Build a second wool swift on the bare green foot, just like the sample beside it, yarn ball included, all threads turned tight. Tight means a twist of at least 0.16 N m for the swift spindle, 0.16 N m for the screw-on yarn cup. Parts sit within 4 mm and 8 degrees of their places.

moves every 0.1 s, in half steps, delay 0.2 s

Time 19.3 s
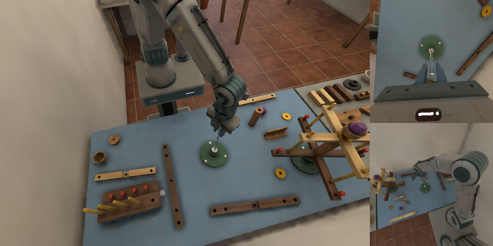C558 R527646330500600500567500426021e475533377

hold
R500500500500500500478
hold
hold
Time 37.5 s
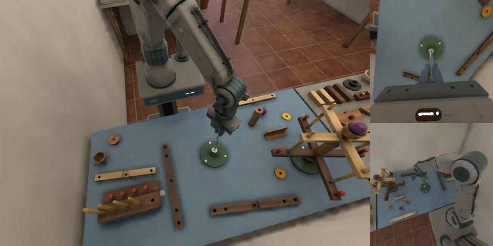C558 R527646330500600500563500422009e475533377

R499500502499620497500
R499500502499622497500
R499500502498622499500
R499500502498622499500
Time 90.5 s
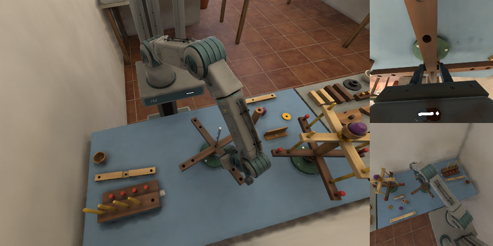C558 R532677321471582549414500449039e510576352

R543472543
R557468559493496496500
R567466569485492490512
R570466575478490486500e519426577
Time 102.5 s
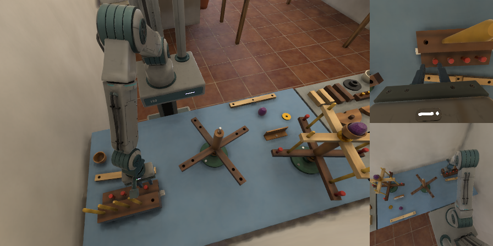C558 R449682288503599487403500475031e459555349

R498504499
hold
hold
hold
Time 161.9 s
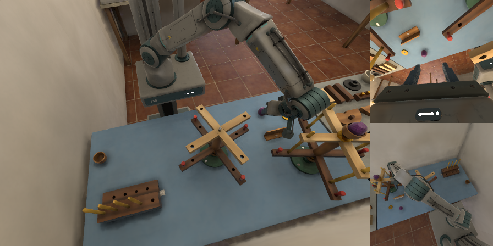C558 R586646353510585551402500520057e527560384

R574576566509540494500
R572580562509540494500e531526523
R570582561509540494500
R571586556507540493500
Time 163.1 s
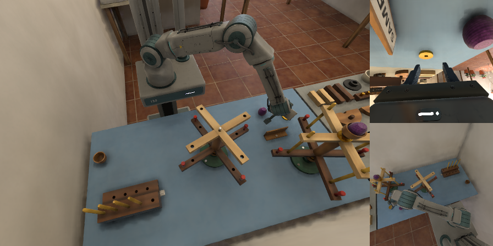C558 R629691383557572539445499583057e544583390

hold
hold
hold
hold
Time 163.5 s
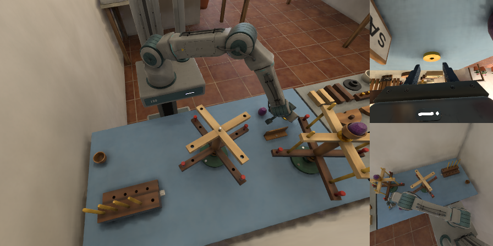C558 R636695383562571534452500588057e546588390

R499510502
R499520502
R498526503
R499522502
R499514502
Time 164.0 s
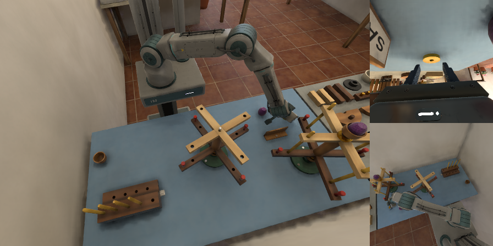C558 R635697383562571534452500588057e546590390

hold
R500500500
R500500500500500500460
R500500500500500500460
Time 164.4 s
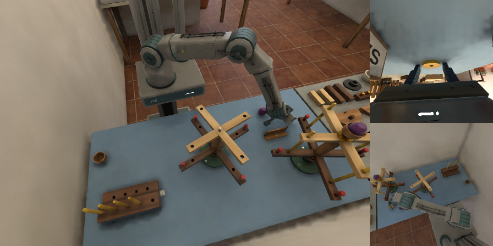C558 R635700384562571534452500588057e547592389

R500500500500500500460
R500500500500500500490
R500500500500500500490
R500500500500500500490
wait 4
R494484501500498500500
R484466502500492500500
R466440504498480499500
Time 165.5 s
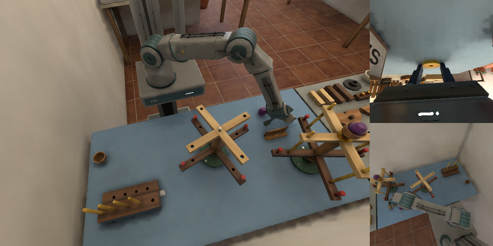C558 R635700384562571534452500588045e546591389

R447428508500470500500
R433416506500462500500e473430501
R426414504500460500500
R423412500499458502500
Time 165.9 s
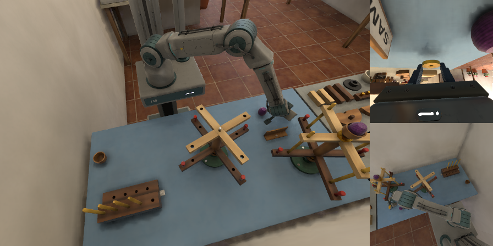C558 R628688385557571543440500580045e542579389

R420414498501458503500
R421414493502458501500
R418418489502458501500
R417420481500458500500
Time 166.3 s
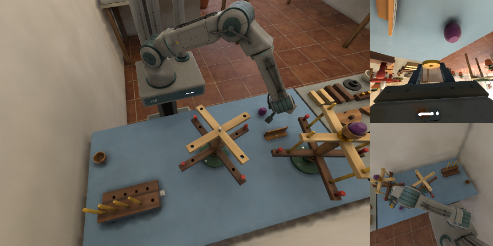C558 R612671385542571556420500560045e535566388

R414422477499458502500
R414424470500458500500e468468493
R413428464502458501500
R413434457502458501500
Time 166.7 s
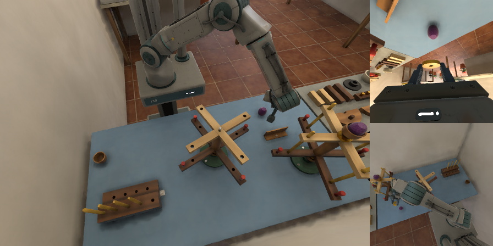C558 R596655381525571566406501535045e527558387

R413436450501458503500
R413442443499458502500
R412450437500458500500
R414458431502458501500
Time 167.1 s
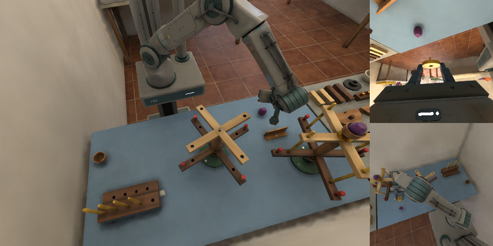C558 R579642372505571570400500507045e521554384

R414462427502458501500
R416470420499458502500
R418476417499458502500e495516471
R419482413501458503500
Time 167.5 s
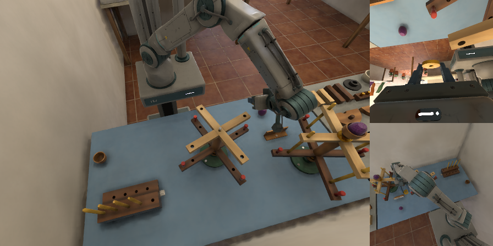C558 R564634360488571570402501482045e518554379

R423488410502458501500
R424494409500460500500
R430498410500462500500
R441502425499466502500
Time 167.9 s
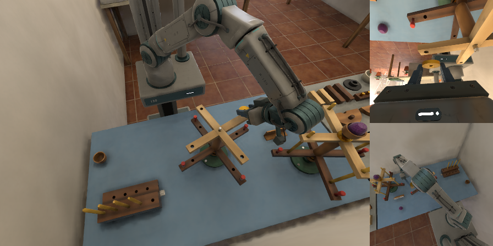C558 R547630341467570563412501452045e516559370

R456506440499472502500
R466508454499480502500
R472508462500486500500
R484506477500492500500
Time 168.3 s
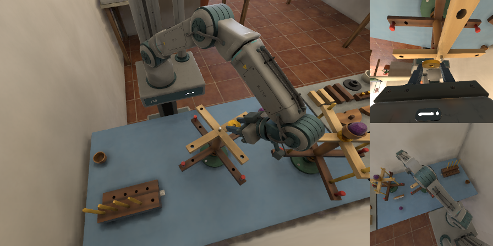C558 R536631327454571554424500435045e515563365

R494502491
hold
hold
hold
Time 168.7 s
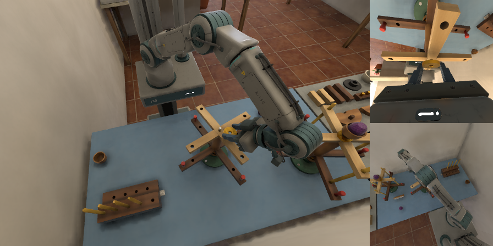C558 R533632323452571551428500431045e515564364

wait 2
R488500511
R476502522
R466504533
R467506536502500501500
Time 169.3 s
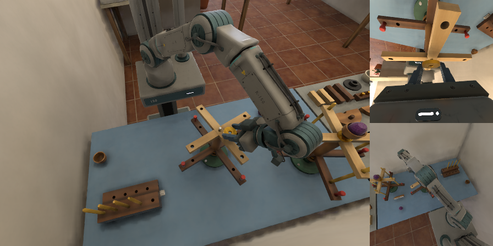C558 R532632324451571551428500431045e514561365

R476512525
R487516513
R496518502
R500516500
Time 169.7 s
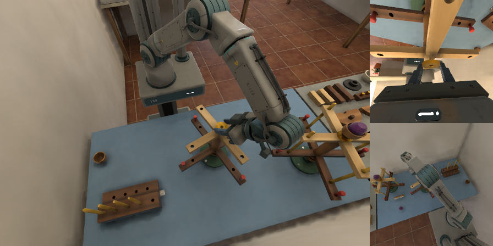C558 R526633330451570552428500431045e512557368

R500510500
hold
hold
hold
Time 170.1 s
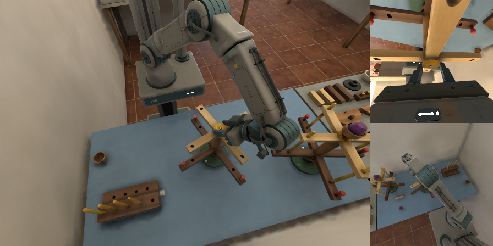C558 R526637330451570552428501431045e512557368

R500506500
R500512500
R500512500
hold
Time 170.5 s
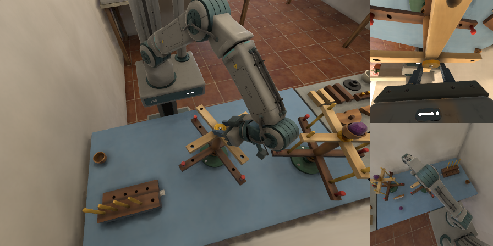C558 R526638330451570552428500431045e512557368

hold
hold
R500498500500500500511
hold
hold
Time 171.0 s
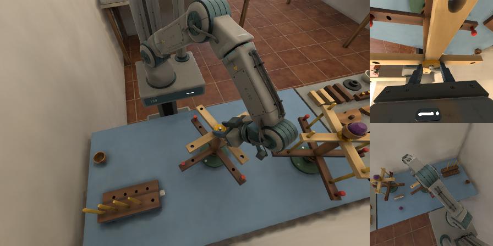C558 R526639330451570552428501431047e513558367

hold
R502496497
R509486489
R503478492
R483474503
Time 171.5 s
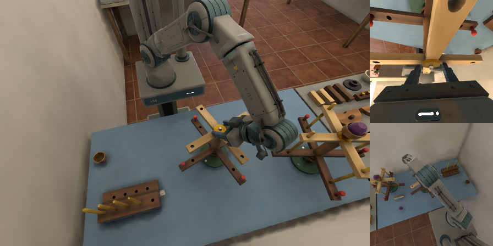C558 R526638330451570552428500431056e513558367

R452476518498500499500
R423480526494498494500e460436538
R402492524491496492516
R391508519489494488500
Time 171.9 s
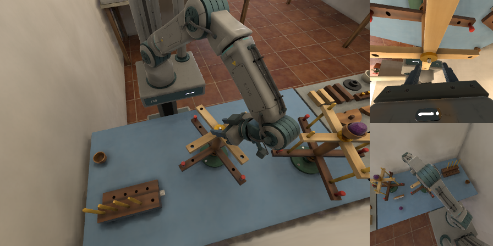C558 R521633331452571551428500431056e508551371

R388524510489494488500
R391536502487494487500
R395546495486494488500
R397552492486492486500
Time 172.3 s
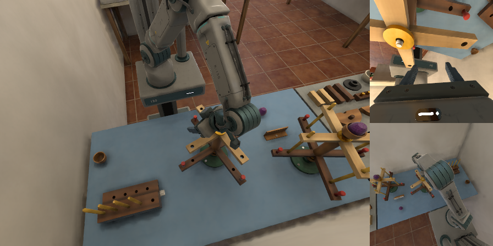C558 R502635335455577545430501429072e499541377

R397554489487492487500
R398556488487494487500
R400558484487494487500
R401558483486494486500
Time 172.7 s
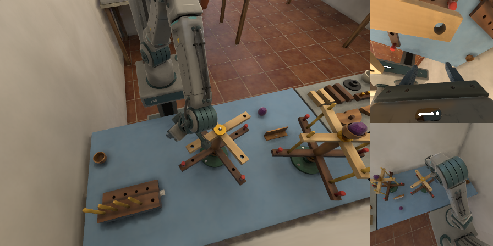C558 R478646333462586535434501425072e487536377

R398556483486494486500
R398556483488494485500
R398556483488492485500
R398554483488492485500
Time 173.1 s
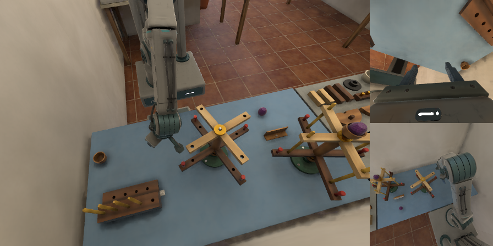C558 R460657330469591526436500423072e481537373

R397552485487494487500
R397550485487494487500
R396548487488494485500
R393542487488494485500
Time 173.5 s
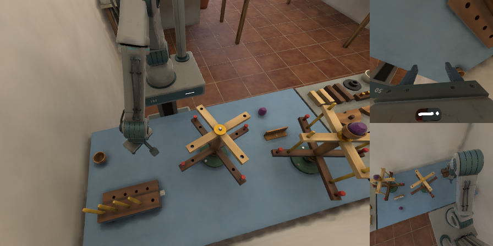C558 R440668327478596518440501420072e469539366

R392540489488494485500
R391536490488494485500
R391534495488494485500e384528502
R390530497488494485500e381532513
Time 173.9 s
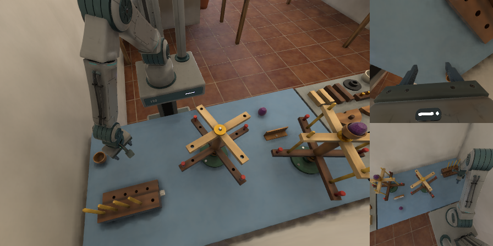C558 R416678324489599509444501417072e443546360

R397528497490494486500e391532517
R406522500492496490500e411532515
R427522502496498495500e437530509
R447522504
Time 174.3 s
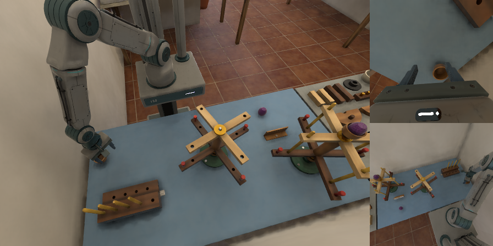C558 R395684323499600501448501415072e422552362

R469518503
R487510501
hold
R501500498
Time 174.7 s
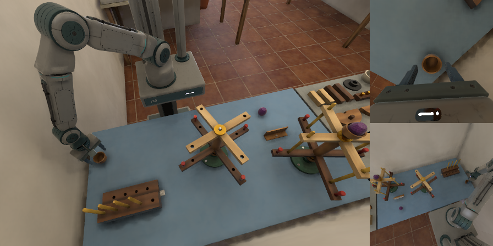C558 R385688324500600500448500415072e415556363

hold
hold
hold
R500516500
R500532500
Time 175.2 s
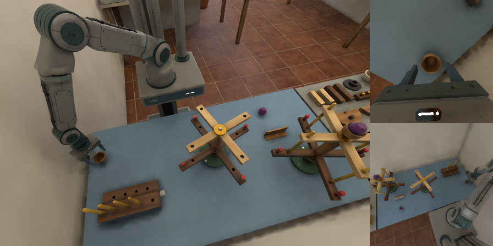C558 R385688324500600500448500415072e416556363

R501542498
R501538498
R500524500
R500510500
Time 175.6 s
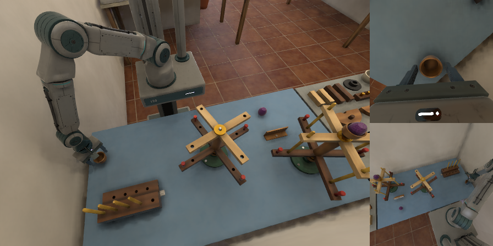C558 R385695324500600500448500415072e413561360

hold
R502500501500500500460
R500500500500500500460
R500498500500500500460
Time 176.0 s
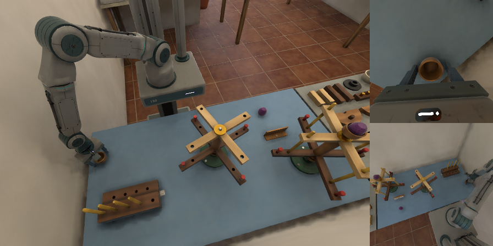C558 R385697324500600500448500415057e413562359

R500498500500500500490
R500500500500500500490
R500500500500500500490
R500500500
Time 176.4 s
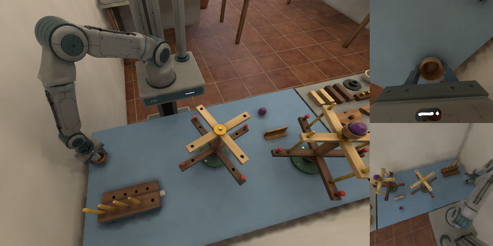C558 R385697324500600500448500415056e413562359

hold
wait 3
R508490503500496500500
R519478503500492500500
R543466504500482500500
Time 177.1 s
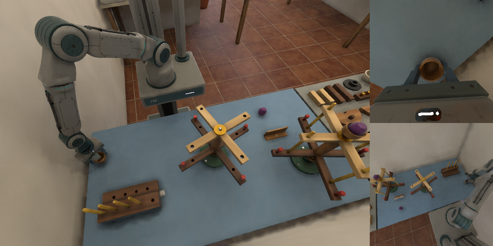C558 R385696324500600500449500414056e413561360

R567462508500472500500
R584456510500464500500
R592452510500462500500
R592448510501460498500
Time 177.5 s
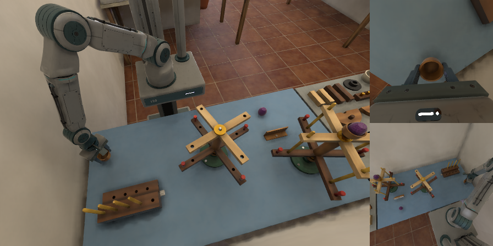C558 R397689325500600500464500407056e420553363

R592448510501460498500
R590446509500460500500
R593446509502460501500
R591444507502460501500
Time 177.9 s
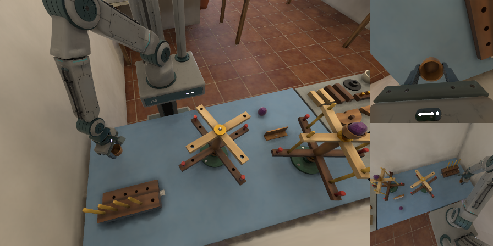C558 R413679327500600500488500401056e428545367

R590444509501460498500
R590444509501460498500
R591444507501460498500
R589444506500460500500
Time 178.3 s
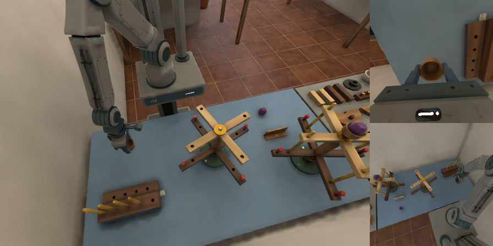C558 R432668329500600500516500401056e439536375

R591446507500460500500
R591446507500460500500
R592446506501460498500
R591448507501462498500
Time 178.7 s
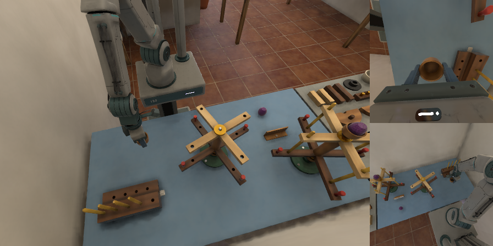C558 R450657330499600500543500410056e448529384

R591448507501462498500
R594450507500460500500
R595452505500460500500
R597456506500460500500
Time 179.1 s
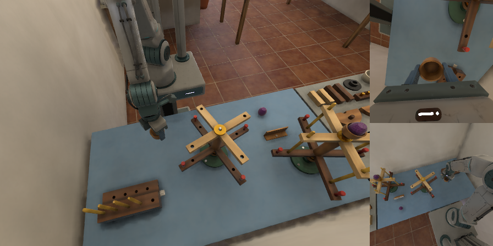C558 R468646332500600500566500425056e454525392

R597458509503460499500
R597460509500460500500
R598462507500460500500
R600466508500460500500
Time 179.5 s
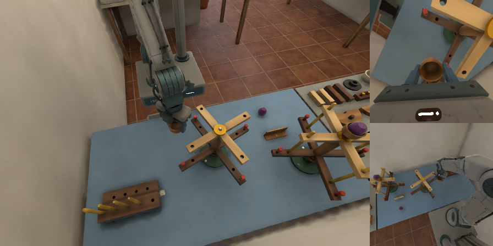C558 R490636333499600500587501450056e460524397

R602470510501460498500
R599476510501462498500
R594480510500464500500
R579486507500470500500
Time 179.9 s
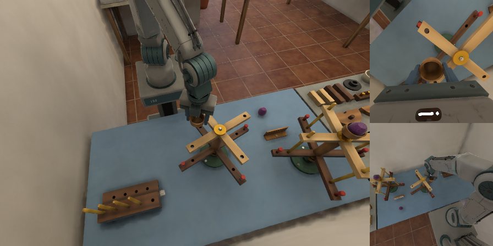C558 R510630335500600500597500476056e464525394

R565492507500476500500
R549498506501482498500
R537504505500486500500
R521504502498492499500
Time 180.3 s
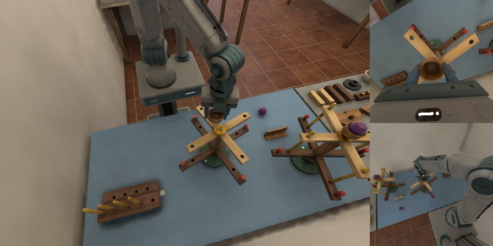C558 R524628337499600500600501494056e468527389

hold
hold
hold
hold
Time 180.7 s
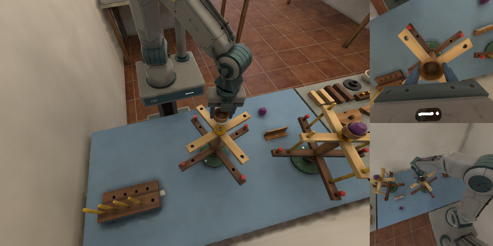C558 R527629337500600499600500497056e468527388

hold
R500500500
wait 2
R499502483
R498504467
R498510460
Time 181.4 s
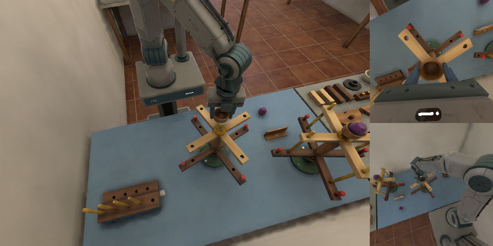C558 R527629337500600500600500497056e468527387

R499510468
R500506481
R500502493500500500500
hold
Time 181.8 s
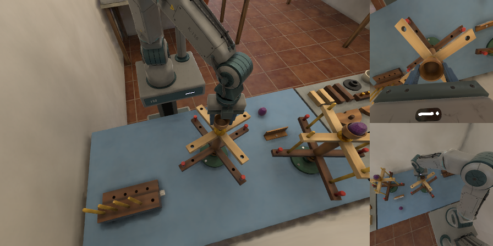C558 R527630330500600500600500497056e469530382

hold
R500502500
R500506500
R500510500
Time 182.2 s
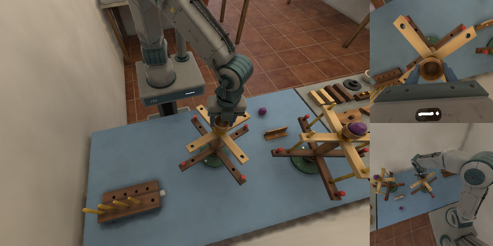C558 R527631330500600500600500497056e469530381

R500512500
R500500500
hold
hold
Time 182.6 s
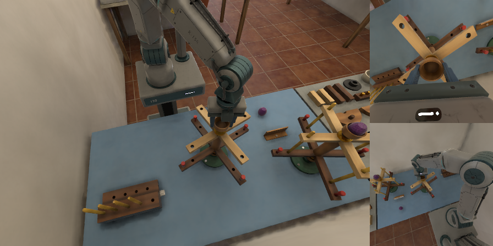C558 R527631329500600500600500497056e469530381

hold
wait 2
R499500502500546500500
R499500502501592498500
R499500502501616498500
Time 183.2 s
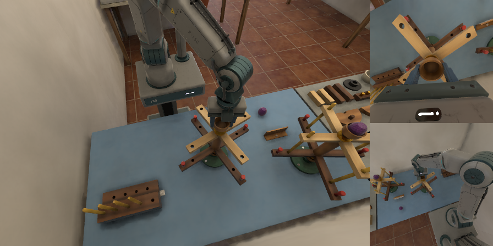C558 R527631329500600500600500496056e469530381

R499500502501618498500
R499500502501620498500
R499500502499620497500
R499500502498620499500
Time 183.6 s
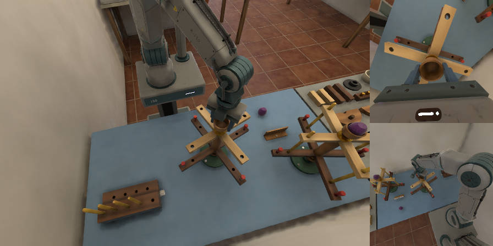C558 R527631329500600501567501425056e473529384

R499500502498620499500
R499500502498618499500
R499498502498618499500
R499498502498620499500
